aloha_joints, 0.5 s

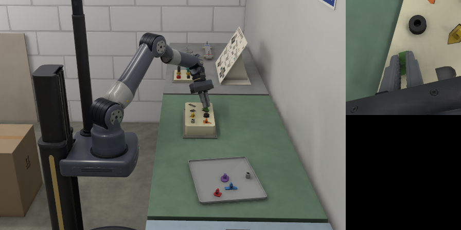R joints -51 56 56 150 -82 118, 487 356 88, 27 -46 -85, -86 -51 1, 11. Torso joints 526. Base. Camera 399 -1549 930, -4 90 -43, 100 4 0
[-0.895, 0.975, 0.976, 2.617, -1.433, 2.061, 0.10, 0.526, 0.000, 0.000, 0.000]

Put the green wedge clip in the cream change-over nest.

[-0.895, 0.972, 0.984, 2.616, -1.428, 2.063, 0.00, 0.526, 0.000, 0.000, 0.000]
